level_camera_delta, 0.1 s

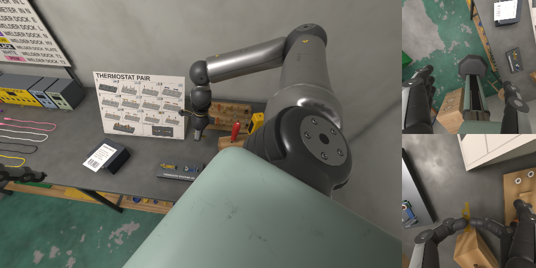R -2 593 454, -1 100 3, 28 -2 96, 2, tips 0 -12 128, 23 86 140, 0 8 130, -23 86 141. L -335 266 55, 0 100 0, 62 0 79, 126, tips 0 76 145, 23 -74 147, 0 -74 147, -23 -74 147. Base. Head -52 52. Camera 670, 0 79 61, 100 0 0

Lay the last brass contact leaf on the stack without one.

R483501445500486500498t500502499i500500500m500498498r500501500 L500500500500500500500 B500500500
